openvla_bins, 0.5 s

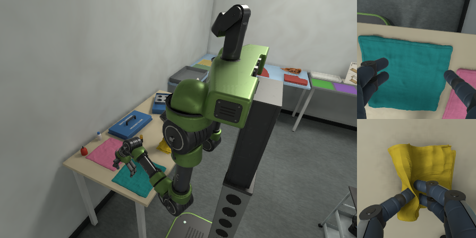R -77 157 1483, -12 89 43, -42 35 -84, 0, tips 0 -10 144, 12 4 146, -12 4 145. L -307 296 1132, -6 83 56, -91 -28 32, 84, tips 0 51 146, 12 -50 147, -12 -50 147. Base. Camera 1014, 6 -83 -56

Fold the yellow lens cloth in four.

135 130 148 113 124 132 0 128 128 128 128 128 128 128 128 128 128 128 128 128 128 128 171 128 128 128 128 128 128 128 128 128 128 128 128
